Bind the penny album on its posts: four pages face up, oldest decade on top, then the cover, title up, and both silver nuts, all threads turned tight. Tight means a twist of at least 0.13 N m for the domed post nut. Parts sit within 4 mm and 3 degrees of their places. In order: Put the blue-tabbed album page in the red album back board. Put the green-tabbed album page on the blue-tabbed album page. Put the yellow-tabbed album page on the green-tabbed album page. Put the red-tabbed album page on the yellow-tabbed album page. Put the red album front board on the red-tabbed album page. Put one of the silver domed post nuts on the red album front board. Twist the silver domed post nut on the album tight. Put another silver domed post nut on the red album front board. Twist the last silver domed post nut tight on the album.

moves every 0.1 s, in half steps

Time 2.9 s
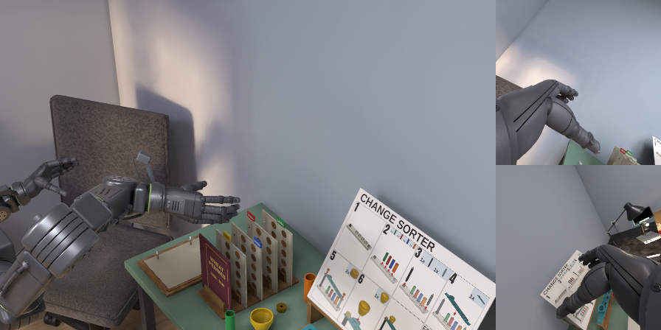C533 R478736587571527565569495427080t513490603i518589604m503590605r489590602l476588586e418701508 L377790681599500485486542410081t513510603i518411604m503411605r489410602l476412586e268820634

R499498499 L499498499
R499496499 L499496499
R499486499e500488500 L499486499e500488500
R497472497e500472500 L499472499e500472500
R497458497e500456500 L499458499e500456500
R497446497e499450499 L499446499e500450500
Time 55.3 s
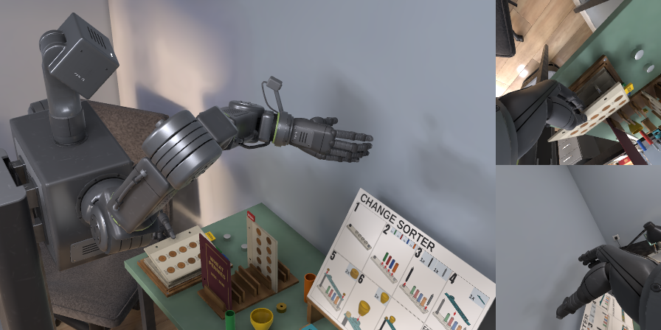C533 R541695579580527553556495417080t513490603i518589604m503590605r489590602l476588586e469660511 L439845686554504416504400498000t512468604i520456605m505456605r492465547l482465543e366770693

L499506499518500516500
L499502499525500520500
L500500497531500523500
L500498497534500523500
L500500497534500523500e503462528
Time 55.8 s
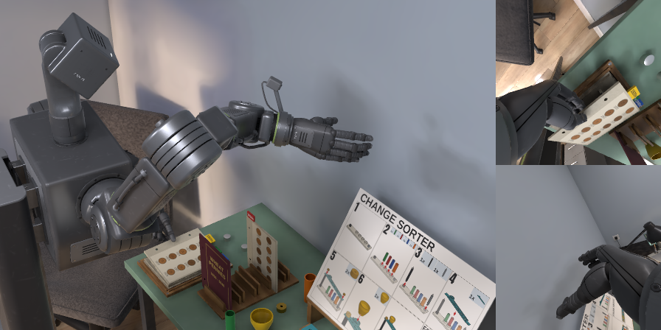C533 R541695579580527553556495417080t513490603i518589604m503590605r489590602l476588586e469660511 L439847686552528419519404479000t512467604i520456605m505455605r492465547l482465543e365764697

L500500497534500523500
L501500496532500521500
L501500496532500521500
L500502497531498520500t501489496i498506498m500507497r500499500
L500502500527498519500t500498499i499502499m500502499r500499500
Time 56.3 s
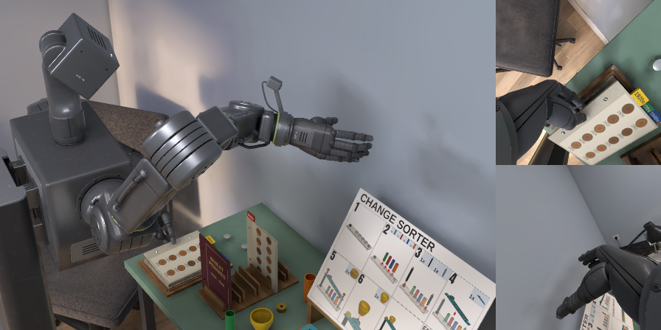C533 R541695580580527553556495417080t513490603i518589604m503590605r489590602l476588586e469660511 L439848686545555430534417456000t512466603i521455606m505454606r492465547l482465543e366759701

L497500503523500514500t500501500i500500499m500500499r500501500
L496498504517500511500t500502500i500500499m499499499r500501500
L491498506516500510500t501500500m500501499
L493498507514500509500t501500500m500500499
L493498507511500509500t500501500i500499500m500499500
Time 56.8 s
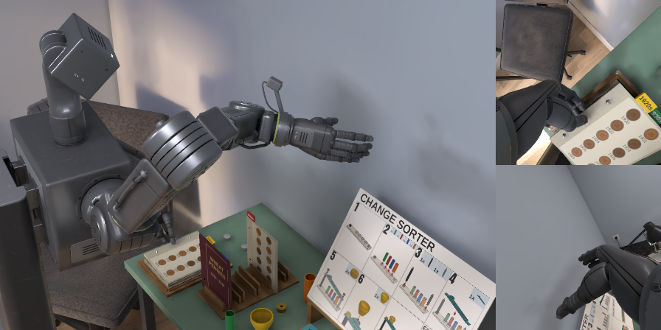C533 R542695579580527553556495417080t513490603i518589604m503590605r489590602l476588586e469660511 L438849687539568438541427446004t512470604i521453605m505453606r492465547l482465543e368759701

L497500506510500507500
L500502503507500504500
L504506499t500499500
L504506499501500501500
L504506499t501498499
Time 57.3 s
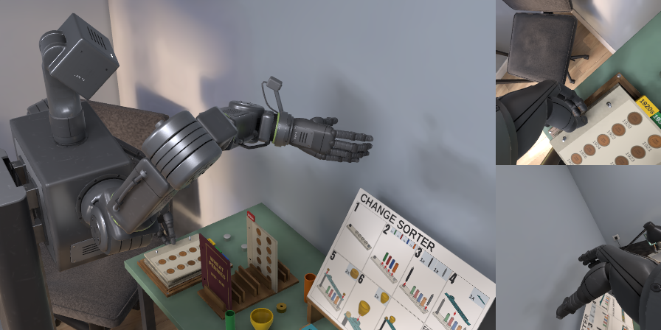C533 R541695579580527553556495417080t513490603i518589604m503590605r489590602l476588586e469660511 L438850689537573442544431442006t512470604i521452605m505452606r492465547l482465543e369760701

L504504499t501499500i500499500m500499500r500500501l500500502
Lr500501505l500501502
Lt500501501i499499500r500501504l501502505
Ll500501503
Lt500501500r500500504
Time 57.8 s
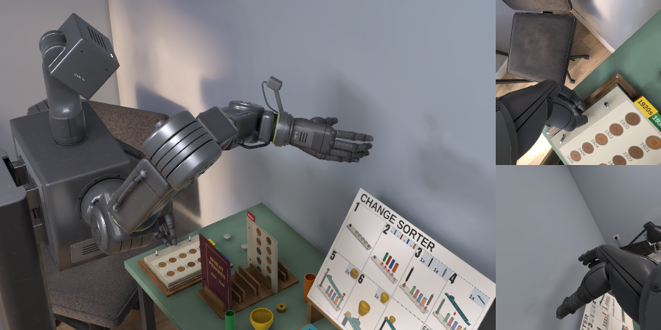C533 R541695579580527553556495417080t513490603i518589604m503590605r489590602l476588586e469660511 L439850689536573442544432442007t512470604i520451605m505451606r492466551l482467547e370761701

Ll500500501
L499496499l500500501
L497492500499500499500r500500502l501501503
L497486500496500496500
L497476503490500490500
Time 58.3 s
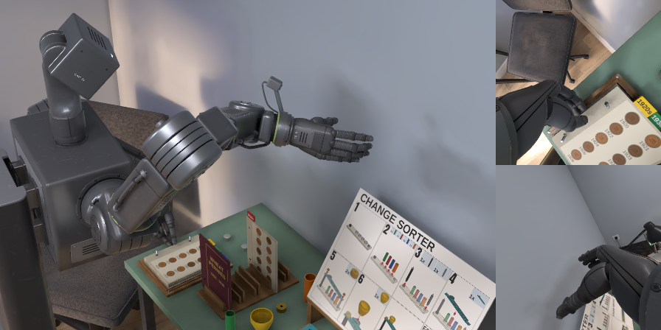C533 R541695579580527553556495417080t513490603i518589604m503590605r489590602l476588586e469660511 L439849689537572441544431443007t512470604i520451605m505451606r492466555l482468549e369760701

L503466503487502484500t500501500i500499500
L510462501487504476500
L521462499489506469500i500498500m500499499
L531468492490506462500i500499500
L540470489492508458500t501501500i500499500m500498499
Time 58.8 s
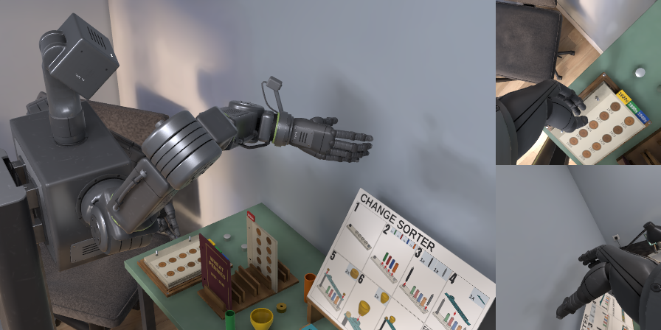C533 R541695579580527553556495417080t513490603i518589604m503590605r489590602l476588586e469660511 L442842689546560435530420448009t512471604i520450605m505450605r492466555l482468550e365755703

L544474485492508455500i500499500
L545474486495508455500t500502500i500498500m500498500
L545474486495506455500
L544476485495508455500t500502500m500498500
L547476485493508453500i500499500
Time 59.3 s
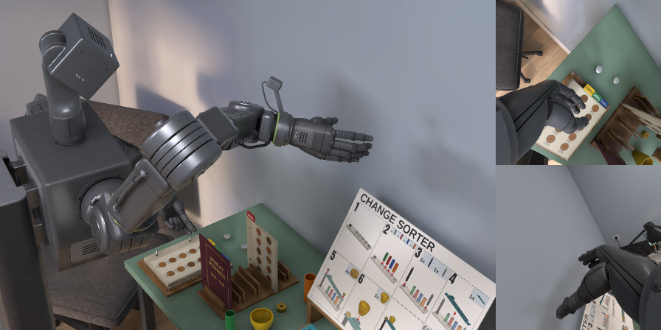C533 R541695579580527553556495417080t513490603i518589604m503590605r489590602l476588586e469660511 L453835685559536428495412452013t512473604i520448605m505448605r492466555l482468550e363757701

L545478486495508455500i500499500
L545480486497508455500t500501500
L542484486504508456500
L540490486512508458500
L538496487516508459500
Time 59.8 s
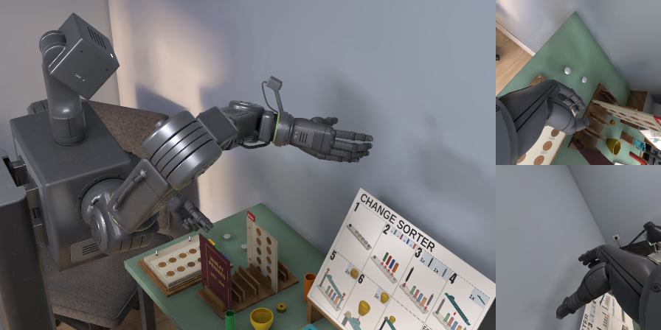C533 R541695579580527553556495417080t513490603i518589604m503590605r489590602l476588586e469660511 L464831682563515424463420453015t513475604i520447605m505447605r492466555l482468550e363768694

L535502490520508460500
L535506490524508462500
L535506490526508461500
L534506489526508461500
L535506487524508462500
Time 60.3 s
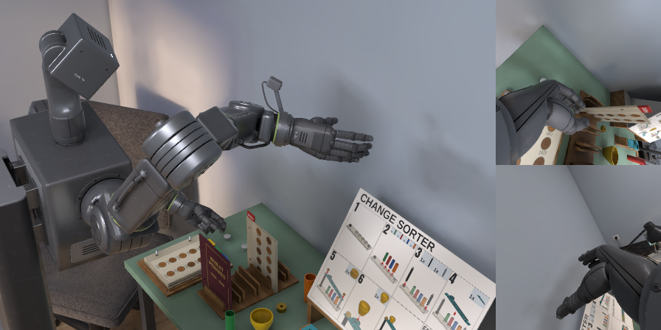C533 R541695579580527553556495417080t513490603i518589604m503590605r489590602l476588586e469660511 L472832680561510422439443445015t512475604i520447605m505447605r492466555l482468550e367782679

L535504487526508463500
L537504489526508463500
L535504490526508461500
L535506490526508461500
L535506490524508462500
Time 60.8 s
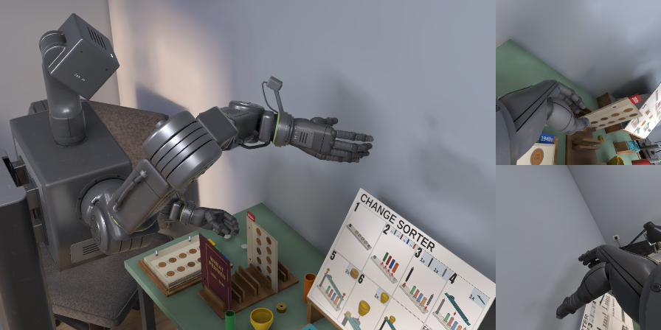C533 R541695579580527553556495417080t513490603i518589604m503590605r489590602l476588586e469660511 L480833678559507419423475442015t512475604i520447605m505447605r492466555l482468550e379792667

L533504490523506466500
L528504492520506472500
L518502493514504480500
L511500494509502486500
hold
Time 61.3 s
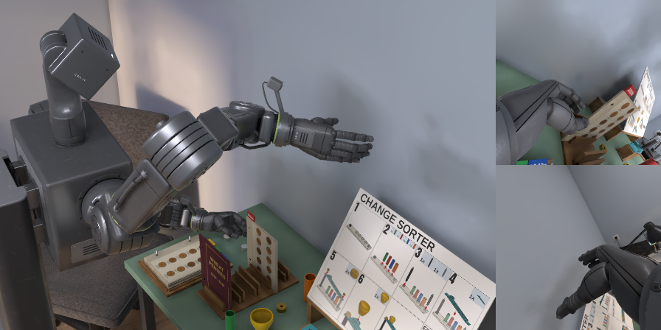C533 R542695579580527553556495417080t513490603i518589604m503590605r489590602l476588586e469660511 L486834677557507418418499443015t512475604i520447605m505447605r492466555l482468550e391794663

L501498499
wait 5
L497500500
hold
hold
hold
L500500497
L503500494
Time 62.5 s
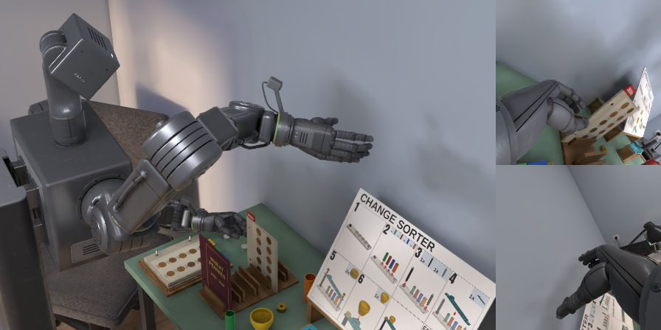C533 R542695579580527553556495417080t513490603i518589604m503590605r489590602l476588586e469660511 L486834677557506418418500443015t512475604i520447605m505447605r492466555l482468550e392794663

L509500486
L513500479501500501500
L516500473
L517500472
L514500477
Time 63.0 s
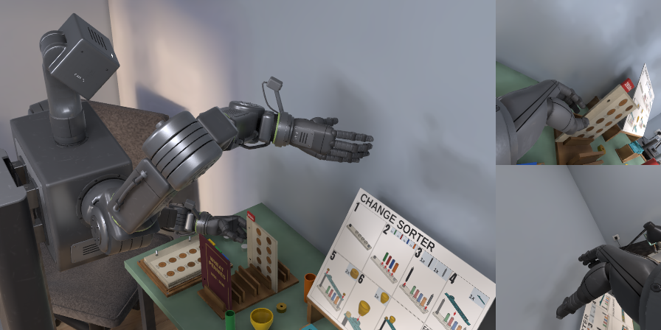C533 R542695579580527553556495417080t513490603i518589604m503590605r489590602l476588586e469660511 L489834672557507418418500443015t512475604i520447605m505447605r492466555l482468550e393794661

L509500486t500498500i500502500m500502500
L503500492t500496500i500505500m500504500
L501500496
L500500497t500496500i500505500m500504500
L500500497t500496500i500505500m500504500
